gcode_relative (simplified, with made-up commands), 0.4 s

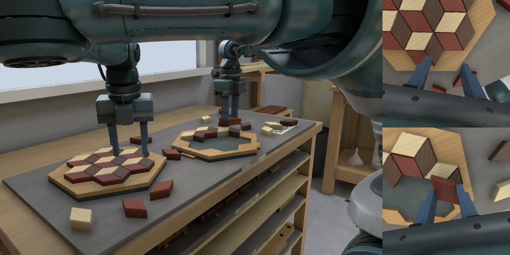R 475 -62 93, 0 -1 -100, 10 -99 1, 35. L 385 335 100, 13 -7 -99, -51 -86 0, 51. Base. Camera -160 575 314, 77 -58 -28, -61 -80 -2

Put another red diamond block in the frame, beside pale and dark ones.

T1 G91 G1 X-8.8 Y15.9 Z-7.9 A0.4 B0.0 C4.3 S0.0
T2 G91 G1 X-47.0 Y83.6 Z-3.7 A1.9 B3.5 C5.4 S50.6
